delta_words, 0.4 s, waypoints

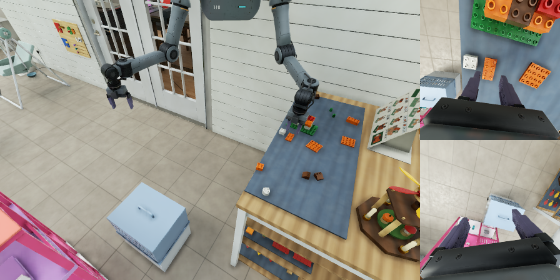R -520 691 1004, 0 100 0, 100 0 -6, 94. L 432 766 856, 1 100 1, 82 0 -58, 43. Base. Camera 1698, -2 70 72, 100 2 0

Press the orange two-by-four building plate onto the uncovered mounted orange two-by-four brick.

R right 0 L left 5 down 11 near 3 tipnear 1 B500500500
